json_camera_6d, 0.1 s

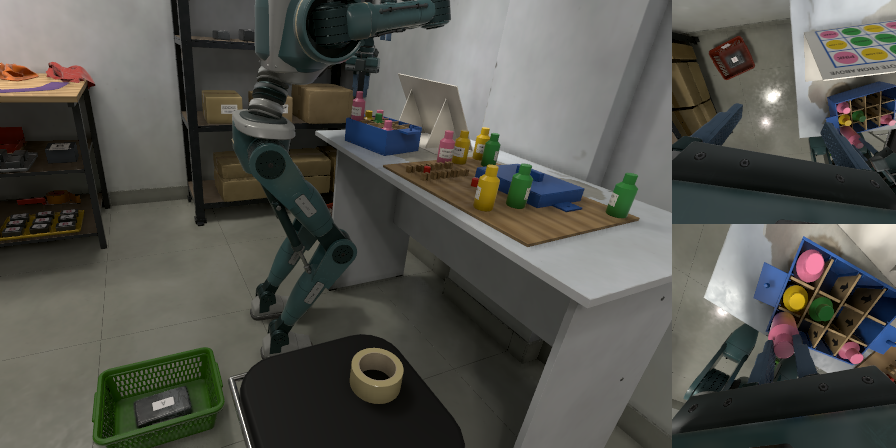R 85 -464 1441, -8 90 43, 95 19 -23, 25. L 200 -756 1645, -6 90 43, 9 43 -90, 110. Base. Camera 1119, 7 -90 -43
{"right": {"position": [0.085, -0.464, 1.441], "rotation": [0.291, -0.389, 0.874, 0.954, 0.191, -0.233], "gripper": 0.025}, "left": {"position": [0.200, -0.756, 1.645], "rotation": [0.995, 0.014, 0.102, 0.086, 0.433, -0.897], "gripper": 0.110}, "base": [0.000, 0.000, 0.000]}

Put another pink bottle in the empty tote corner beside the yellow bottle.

{"right": {"position": [0.084, -0.453, 1.446], "rotation": [0.291, -0.389, 0.874, 0.954, 0.191, -0.233], "gripper": 0.017}, "left": {"position": [0.200, -0.756, 1.645], "rotation": [0.995, 0.014, 0.102, 0.086, 0.433, -0.897], "gripper": 0.110}, "base": [0.000, 0.000, 0.000]}
